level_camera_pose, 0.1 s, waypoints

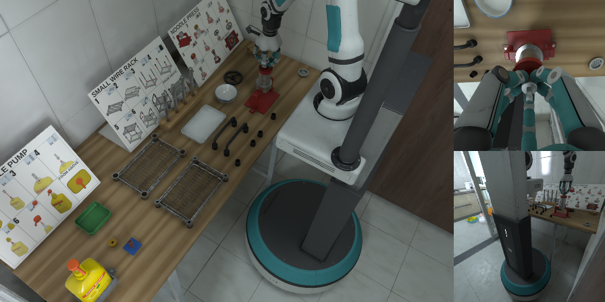R 173 1101 1233, 0 100 0, 100 0 -2, 18, tips 0 -17 146, 16 -5 147, 10 14 146, -10 14 146, -16 -6 146. Base. Camera 2093, 1 82 58, 100 -1 0
R543775558500600500600500498018t500500500i500500500m500500500r500500500l500500500 B500500500

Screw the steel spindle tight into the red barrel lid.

R543775558500600500563500422004t500514492i479509487m489483488r512485489l519505489 B501500500
